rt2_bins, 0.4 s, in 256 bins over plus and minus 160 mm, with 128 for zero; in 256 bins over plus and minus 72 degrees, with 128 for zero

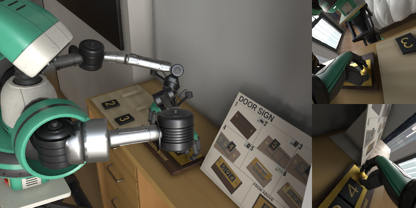R 501 -118 858, 1 0 -100, 18 -98 0, 17, tips 15 31 124, 24 63 125, 6 63 125, -10 43 56, -22 42 51. L 505 97 858, 0 1 -100, 93 36 1, 18, tips 16 -31 124, 24 -64 125, 6 -64 125, -10 -43 56, -22 -42 51. Base. Camera -96 -971 1701, 41 75 -52, 86 -51 -4

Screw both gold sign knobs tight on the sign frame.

0 128 128 128 129 127 76 248 128 128 128 128 128 128 128 128 128 128 128 128 128 128 128 128 127 129 127 128 73 247 128 128 128 128 128 128 128 128 128 128 128 128 128 128 128 128 128 128
